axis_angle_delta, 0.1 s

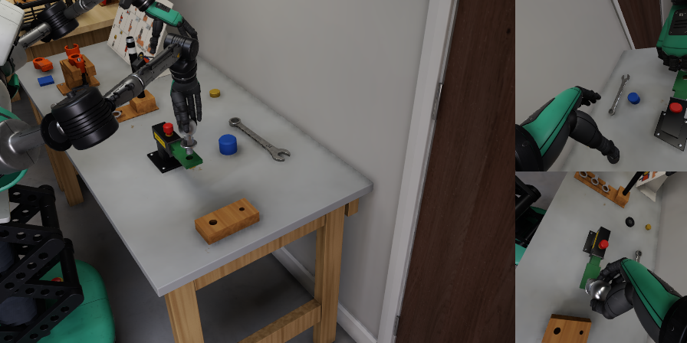R 543 -152 212, -6 -42 -90, 10 90 -43, 39, tips 15 22 124, 22 74 125, 3 77 126, -12 70 122, -27 72 110. L 602 115 302, 0 0 -100, -90 43 0, 96, tips 15 12 123, 21 -106 124, 4 -106 125, -13 -107 122, -28 -104 102. Base. Camera 286 -1305 946, 29 74 -61, 92 -39 -4

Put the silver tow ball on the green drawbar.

right position: 0.1 1.3 -0.6; rotation: 0.28 -0.19 0.94 1.3; gripper: 2.4; thumb: 0.1 2.0 -0.5; index: -0.1 -1.4 -0.3; middle: 0.1 -1.1 -0.3; ring: 0.0 0.0 0.0; little: 0.0 0.0 0.0
left position: -0.1 -0.1 0.0
